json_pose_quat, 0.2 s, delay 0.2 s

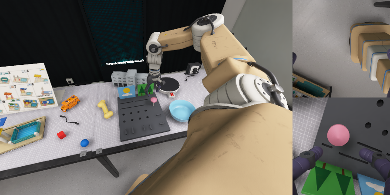R 380 -497 890, 0 0 -100, 29 96 0, 52, tips 0 -34 146, 0 34 147. L 404 355 1136, 0 0 -100, 0 -100 0, 126, tips 0 75 146, 0 -74 147. Base. Head -50 45. Camera 73 -64 1376, 45 -54 -71, -77 -64 0
{"right": {"position": [0.380, -0.497, 0.890], "rotation": [0.001, 0.145, 0.989, 0.001], "gripper": 0.052, "thumb": [0.000, -0.034, 0.146], "index": [0.000, 0.034, 0.147]}, "left": {"position": [0.404, 0.355, 1.136], "rotation": [0.001, -1.000, 0.000, 0.000], "gripper": 0.126, "thumb": [0.000, 0.075, 0.146], "index": [0.000, -0.074, 0.147]}, "base": [0.000, 0.000, 0.000], "head": [-0.871, 0.784]}

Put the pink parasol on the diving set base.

{"right": {"position": [0.377, -0.499, 0.873], "rotation": [0.000, 0.145, 0.989, -0.001], "thumb": [0.000, -0.034, 0.147]}, "left": {"position": [0.405, 0.356, 1.135]}, "base": [0.000, 0.000, 0.001], "head": [-0.868, 0.783]}
